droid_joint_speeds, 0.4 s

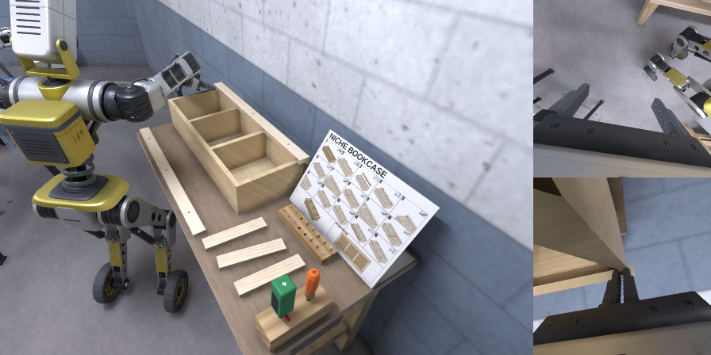R joints 94 16 -123 65 47 -81 -65, 657 -264 157, 54 -68 -50, 78 63 0, 6. L joints 138 74 -120 125 110 -96 -6, 328 300 273, 0 0 -100, -82 -57 0, 110. Torso joints 360. Base. Camera -725 -724 810, 74 9 -66, 13 -99 1

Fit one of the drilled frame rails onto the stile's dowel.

[0.00, 0.00, 0.00, -0.01, 0.01, 0.00, -0.02, 0.34, 0.00, 0.00, 0.00, 0.00, 0.00, 0.00, 0.00, 0.00, 0.000, 0.000, 0.000, 0.000]
